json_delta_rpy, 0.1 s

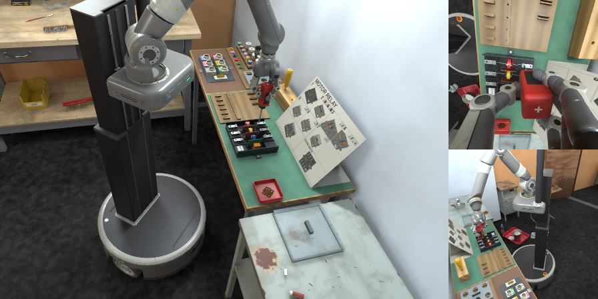R 383 369 218, 4 4 -100, 70 71 6, 35, tips 0 -14 178, 30 26 181, 0 44 182, -30 12 179. Base. Camera 702 -803 1081, -26 65 -72, 89 45 9

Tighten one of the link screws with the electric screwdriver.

{"arm": {"position": {"x": 0.9, "y": -0.4, "z": 1.0}, "grip": 0.13}}
